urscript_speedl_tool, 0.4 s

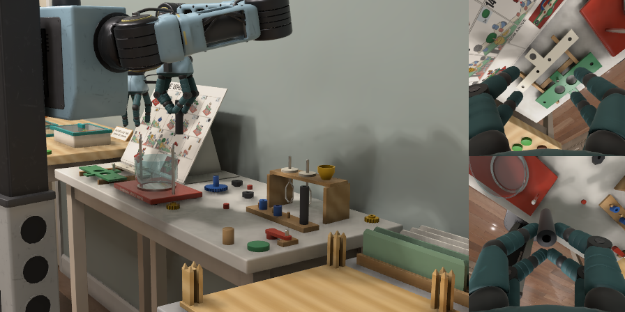R -143 188 1670, 1 100 -1, 95 -1 -33, 14, tips 19 -15 130, 19 15 131, -19 6 128, -19 -6 128. L -289 260 2018, 1 100 0, -23 0 -97, 65, tips 18 41 131, 19 -41 131, -19 -41 131, -19 41 131. Base. Camera 430, 0 18 98, 100 0 0

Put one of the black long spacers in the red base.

speedl(in_tool([0.007, -0.030, 0.039, -0.01, 0.01, -0.28]), a=5) # right
rq_move(254) # right
set_thumb([0.000, -0.008, 0.004]) # right
set_index([0.000, 0.013, 0.006]) # right
set_middle([0.000, 0.012, 0.004]) # right
set_ring([0.000, -0.012, 0.004]) # right
speedl(in_tool([0.000, -0.001, 0.001, 0.00, 0.00, 0.00]), a=5) # left
rq_move(105) # left
set_thumb([0.000, 0.000, 0.000]) # left
set_index([0.000, 0.000, 0.000]) # left
set_middle([0.000, 0.000, 0.000]) # left
set_ring([0.000, 0.000, 0.000]) # left
set_base([0.000, 0.000, 0.000])
